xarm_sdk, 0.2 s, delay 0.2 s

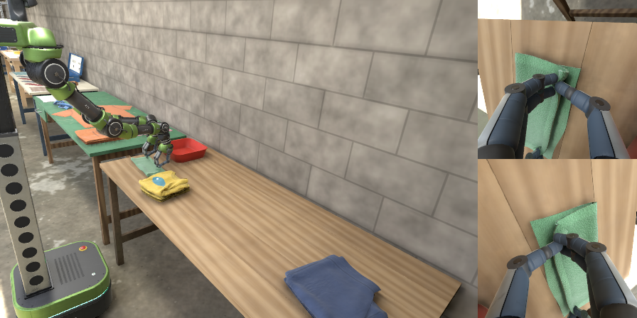R 612 -66 34, -41 -7 -91, -91 12 40, 0, tips 0 -1 140, 12 2 143, -12 10 146. L 612 132 32, -41 7 -91, 91 12 -40, 0, tips 0 5 141, 12 -8 144, -12 -9 145. Base. Camera -76 -1703 850, 57 72 -39, 80 -60 7
right.set_servo_cartesian([611.7, -66.0, 34.4, 156.4, -6.8, -94.8])
right.set_gripper_position(0)
right.move_thumb(0.0, -0.9, 139.7)
right.move_index(11.5, 2.3, 142.8)
right.move_middle(-11.5, 9.7, 146.1)
left.set_servo_cartesian([612.1, 132.1, 32.0, -156.3, -6.6, 94.4])
left.set_gripper_position(0)
left.move_thumb(0.0, 4.9, 140.9)
left.move_index(11.5, -7.5, 144.2)
left.move_middle(-11.5, -8.5, 144.6)
base.move(0.0, 0.0, 0.0)

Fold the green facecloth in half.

right.set_servo_cartesian([623.7, -67.0, 29.6, 157.8, -6.2, -94.9])
right.move_thumb(0.0, 14.2, 130.8)
right.move_index(11.5, -10.6, 135.8)
right.move_middle(-11.5, -11.3, 135.0)
left.set_servo_cartesian([619.3, 133.0, 28.0, -157.4, -6.5, 94.6])
left.move_thumb(0.0, -12.2, 130.4)
left.move_index(11.5, 8.0, 136.0)
left.move_middle(-11.5, 9.5, 135.6)
base.move(0.0, 0.1, 0.0)
